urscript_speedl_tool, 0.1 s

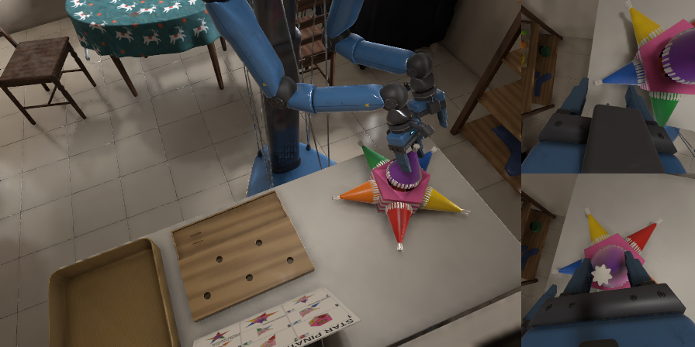R 371 876 580, 37 86 -36, -70 0 -71, 58. L 474 906 720, 33 86 -38, -92 21 -34, 70. Base. Camera 1094, -8 84 54, 100 10 0

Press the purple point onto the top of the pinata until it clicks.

speedl(in_tool([0.000, 0.000, 0.000, 0.00, 0.00, 0.00]), a=5) # right
rq_move(104) # right
speedl(in_tool([0.000, 0.000, 0.000, 0.00, 0.00, 0.00]), a=5) # left
rq_move(66) # left
set_base([0.000, 0.000, 0.00])
